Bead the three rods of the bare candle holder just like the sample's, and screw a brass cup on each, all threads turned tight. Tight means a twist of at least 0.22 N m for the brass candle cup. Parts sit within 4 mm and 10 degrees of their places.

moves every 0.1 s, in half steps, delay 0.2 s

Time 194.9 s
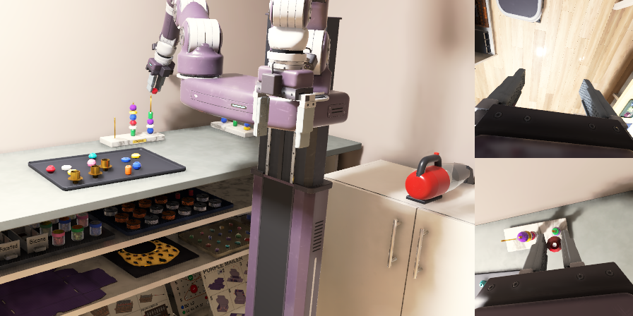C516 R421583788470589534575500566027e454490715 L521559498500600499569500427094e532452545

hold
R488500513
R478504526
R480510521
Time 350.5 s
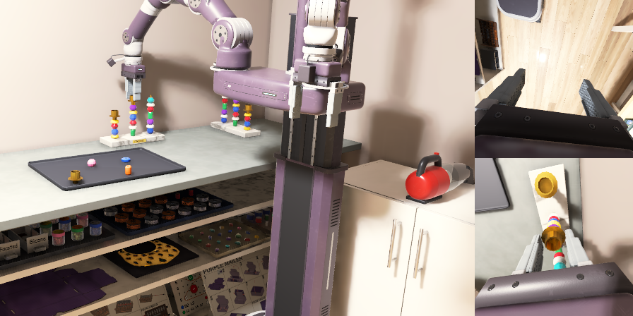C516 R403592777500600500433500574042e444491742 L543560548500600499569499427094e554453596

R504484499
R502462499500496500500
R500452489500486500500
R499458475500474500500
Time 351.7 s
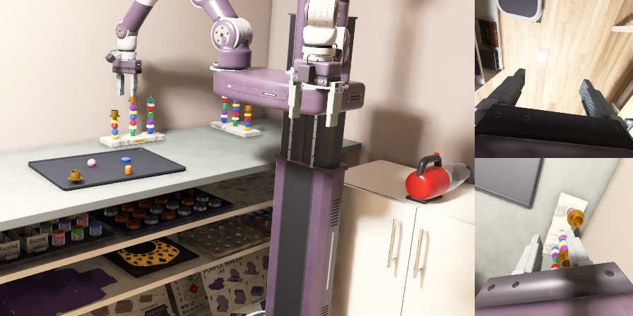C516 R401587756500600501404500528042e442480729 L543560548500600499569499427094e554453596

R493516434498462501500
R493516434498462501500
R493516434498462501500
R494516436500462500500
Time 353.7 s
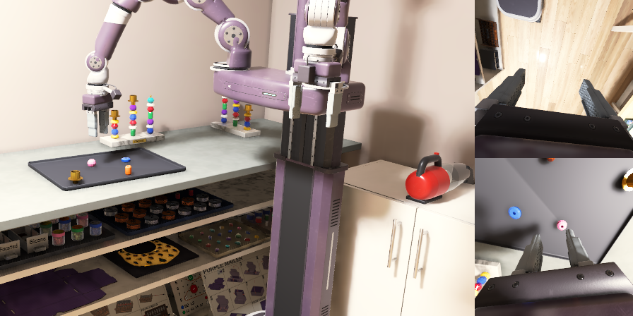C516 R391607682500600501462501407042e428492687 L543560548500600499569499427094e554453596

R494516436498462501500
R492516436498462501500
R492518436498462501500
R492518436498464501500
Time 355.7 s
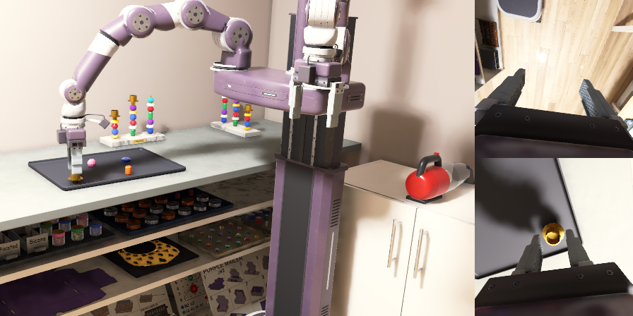C516 R385626639500600500545500411042e427517661 L543560548500600499569500427094e554453596

R503504501
hold
R503498501501500502460
R503498501500500500460
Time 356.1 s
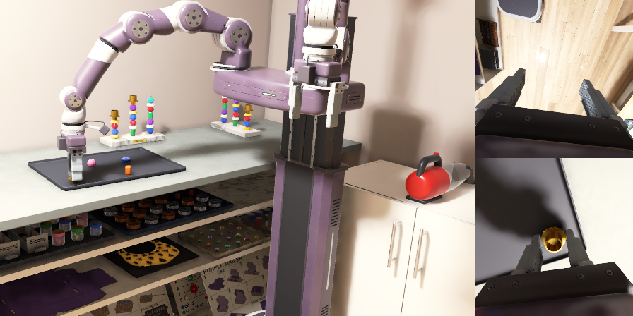C516 R385628639500600500545500411042e427520660 L543560548500600499569500427094e554453596

R501498502500500500474
R501498502
R503494501
R503474501
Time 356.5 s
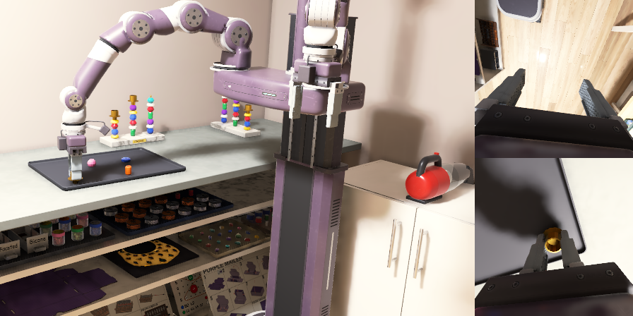C516 R385628639500600500545500411026e427519660 L543560548500600499569500427094e554453596

R502450506
R507438529500496500500
R514438557
R519452581499496498500
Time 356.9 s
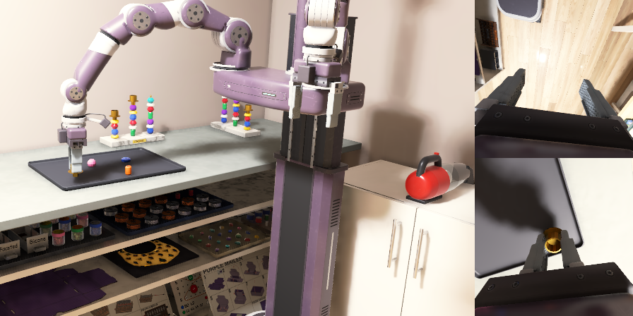C516 R386620642499600500546501411026e428510662 L543560548500600499569500427094e554453596

R522466594499494498500
R524470598
R524472600502496499500
R524472600502494499500
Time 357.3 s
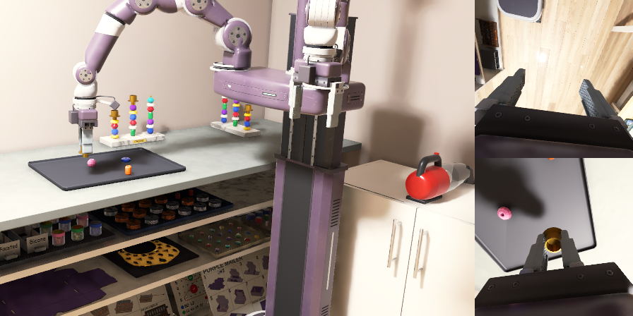C516 R390611661499600499549499413026e429497674 L543560548500600499569500427094e554453596

R523472598
R523472598502496499500
R523472598501496497500
R523472598501496497500
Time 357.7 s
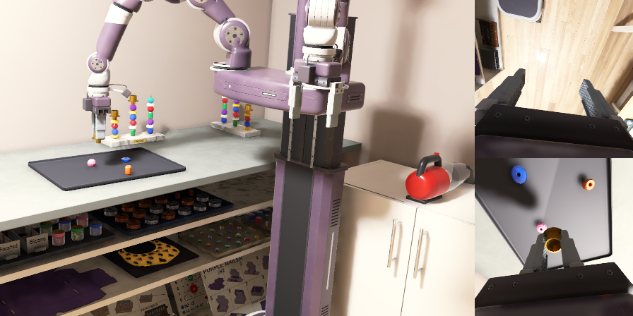C516 R395605683499600499552500415026e431488688 L543560548500600499569500427094e554453596

R523472598502496499500
R524472600502496499500
R524472600502494499500
R524472600
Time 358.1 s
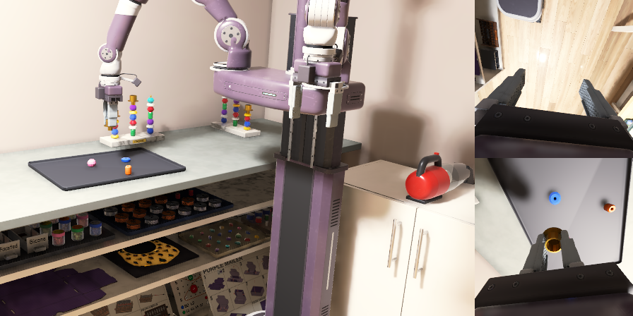C516 R400599704499600499555499417026e435482702 L543560548500600499569500427094e554453596

R523474598502496499500
R524472600502496499500
R523472598502496499500
R523472598502496499500
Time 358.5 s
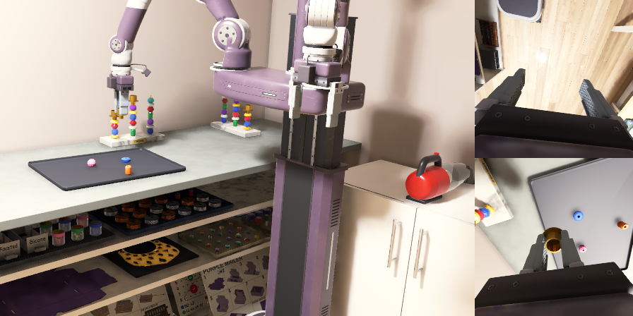C516 R404594726499600499558500419026e440478715 L543560548500600499569500427094e554453596

R524472600502494499500
R522472599
R522472599502496499500
R522472601502494499500
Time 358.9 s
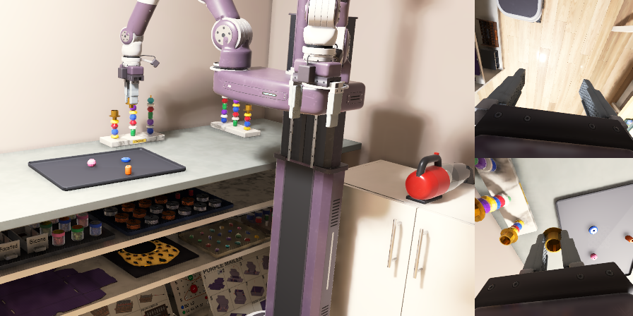C516 R409588748499600499561500421026e446476726 L543560548500600499569500427094e554453596

R523474598
R524472600502496499500
R523472598500496500500
R522474599500496500500
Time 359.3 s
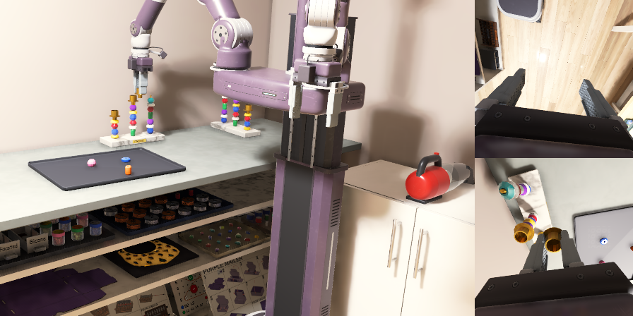C516 R414582770500600500564500423026e451477736 L543560548500600499569500427094e554453596

R522482594502494499500
R518502568
R509520535503498501500
R503516514
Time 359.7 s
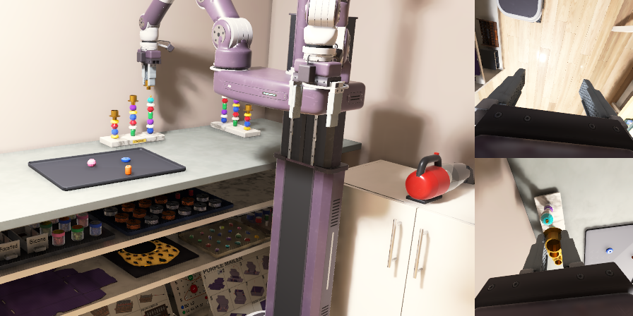C516 R418579789500600499567499425026e454482746 L543559548500600499569500427094e554453596

hold
hold
hold
R504506500
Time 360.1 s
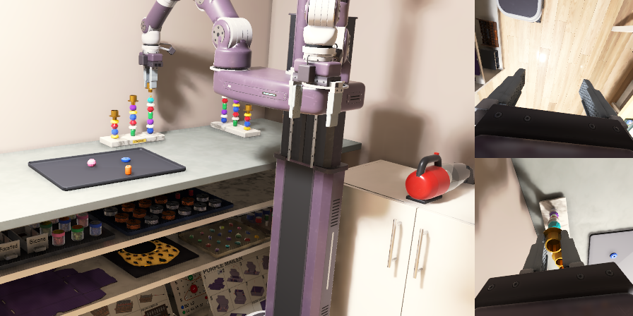C516 R418581791500600500567500426026e454484747 L543560548500600499569500427094e554453596

R505514502
R505516502
R503514501
R501512497
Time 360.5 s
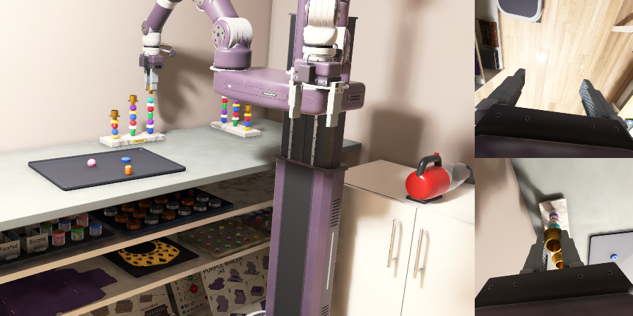C516 R419584791500600500567500426026e454486748 L543559548500600499569499427094e554453596

R501516497500508500500
R501516497500544500500
R501516497499586498500
R501516497499604498500
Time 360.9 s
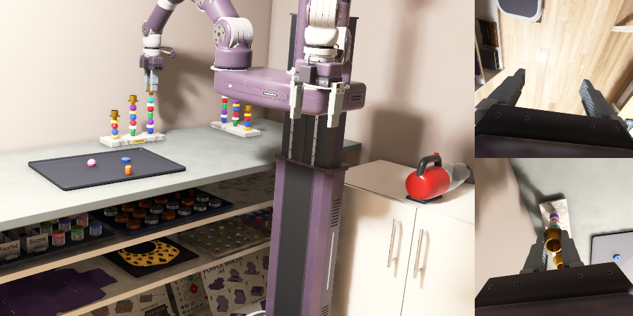C516 R419584791499600501555501417026e454486748 L544560548500600499569500427094e554453596

R499516498499606498500
R499516498498606501500
R499516498498608501500
R500516500500608500500
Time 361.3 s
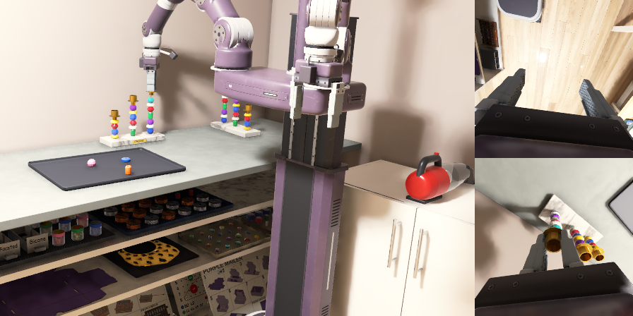C516 R419584791499600501479501402026e454486748 L544560548500600499569500427094e554453596

R501512502501606497500
R501502504501604497500
R503502503502608499500
R503502503502608499500
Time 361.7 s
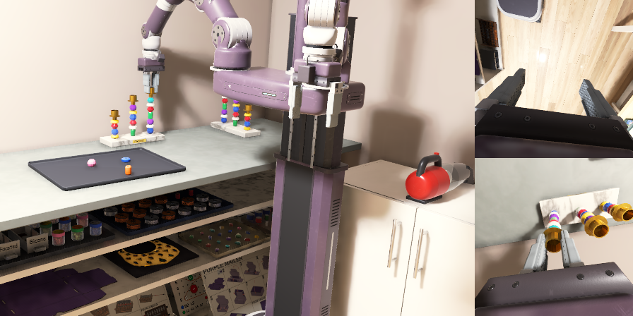C516 R419586791500600500415500448026e453487748 L543560548500600499569500427094e554453596

R501502504500608500500
R501502504499606498500
R503502503501606497500
R503502503502608499500
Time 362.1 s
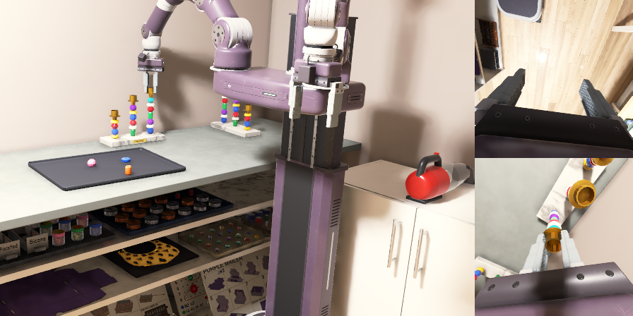C516 R419586791500600500404500526026e453487748 L543560548500600499569500427094e554453596

R503502503502608499500
R503502503500606500500
R503502503499600498500
R503502503499560498500
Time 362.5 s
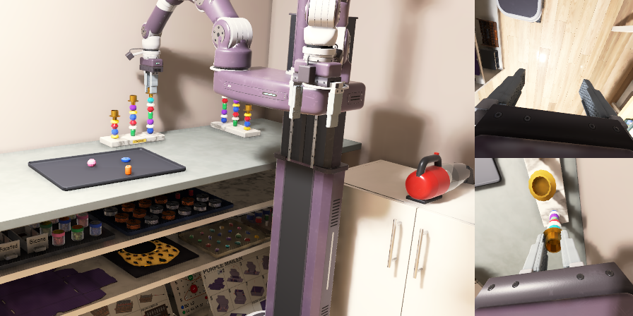C516 R419586791500600500454500589026e453487748 L543560548500600499569500427094e554453596

R503502503500522500500
hold
hold
R503500503
